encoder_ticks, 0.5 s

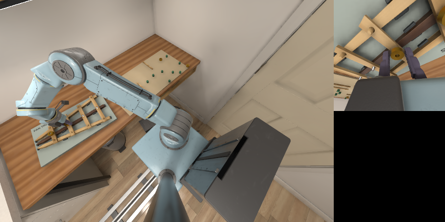R joints -19 57 35 79 -53 64 -95, 543 376 935, 0 0 -100, 66 75 0, 31. Torso joints 580. Base. Camera -17 140 1546, 30 -32 -90, -72 -69 0
1833,2694,2442,2950,1448,2778,971,31,580,0,0,2048

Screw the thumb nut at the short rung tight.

1850,2709,2473,2937,1411,2802,744,0,580,0,0,2048
